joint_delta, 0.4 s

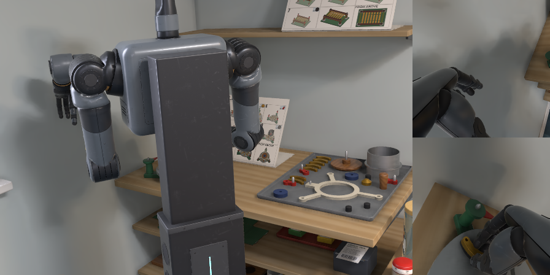R joints 13 14 -33 89 3 -57 27, 579 -91 869, 0 1 -100, 98 22 1, 9, tips 16 32 124, 24 57 125, 6 57 125, -14 43 56. L joints 8 -2 1 144 -3 -114 -1, 434 259 1146, 0 0 -100, -100 0 0, 96, tips 17 13 122, 29 -106 123, 6 -107 125, -18 -107 121. Torso joints 796. Base. Camera -1263 365 1530, 91 -31 -29, -35 -94 -7

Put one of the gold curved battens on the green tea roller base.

R505498500491502504500491t501513496i499493497m500495498r500500500 L500500500499500500500500 B500500500
